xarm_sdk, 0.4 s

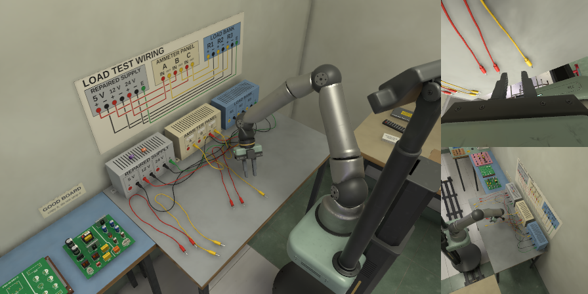R 415 52 888, -42 27 -87, -54 -84 0, 26. Base. Camera -112 799 1868, 51 -54 -67, -73 -68 -1
arm.set_servo_cartesian([415.2, 52.2, 888.2, -179.8, 29.9, -32.8])
arm.set_gripper_position(198)
base.move(0.0, 0.0, 0.0)

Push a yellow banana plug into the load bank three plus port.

arm.set_servo_cartesian([374.3, 46.7, 869.5, -180.0, 29.9, -6.1])
base.move(0.0, 0.1, 0.0)
